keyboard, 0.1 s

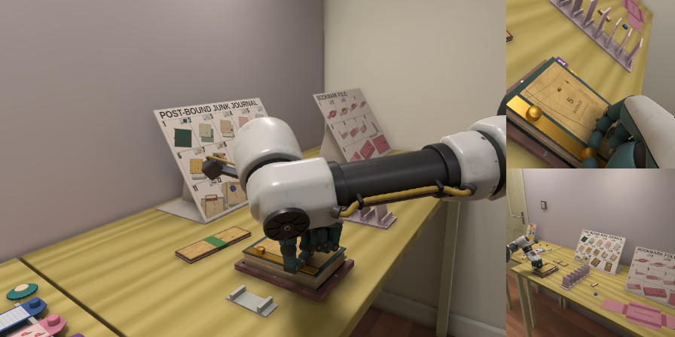R 59 280 470, 0 100 0, 58 0 81, 3, tips 16 34 106, 19 58 108, 7 45 62, -10 42 56, -22 41 51. Base. Camera 1092, -1 25 97, 100 5 0

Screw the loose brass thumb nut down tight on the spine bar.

> r1 e7 x3
